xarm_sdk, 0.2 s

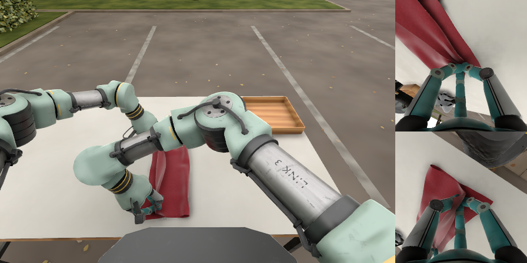R 338 129 847, 1 -37 -93, 0 93 -37, 0, tips 0 -7 148, 0 8 147, -8 1 149. L 600 155 845, 0 -38 -93, -1 93 -38, 0, tips 0 8 148, 4 -2 145, -5 -6 149. Base. Head 0 45. Camera 108 3 1397, 70 0 -71, 0 -100 0
right.set_servo_cartesian([338.4, 128.8, 846.6, -158.3, 0.4, -179.8])
right.set_gripper_position(0)
right.move_thumb(0.0, -6.6, 147.6)
right.move_index(-0.1, 7.9, 147.2)
right.move_middle(-8.4, 1.2, 148.9)
left.set_servo_cartesian([600.3, 155.4, 845.3, -157.9, 0.1, -179.5])
left.set_gripper_position(0)
left.move_thumb(0.0, 7.9, 147.9)
left.move_index(3.7, -1.9, 145.2)
left.move_middle(-5.4, -5.7, 148.5)
base.move(0.0, 0.0, 0.0)
head.move(0.1, 44.9)

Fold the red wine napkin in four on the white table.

right.set_servo_cartesian([338.3, 127.9, 846.2, -158.3, 0.4, -179.8])
right.set_gripper_position(51)
right.move_thumb(0.0, 8.0, 139.8)
right.move_index(-12.8, -7.6, 136.0)
right.move_middle(12.0, -6.7, 136.6)
left.set_servo_cartesian([599.8, 153.4, 845.7, -157.9, 0.1, -179.5])
left.set_gripper_position(72)
left.move_thumb(0.0, -10.0, 138.2)
left.move_index(-12.9, 7.4, 133.6)
left.move_middle(15.4, 8.1, 133.2)
base.move(0.0, -0.1, 0.0)
head.move(0.2, 44.9)
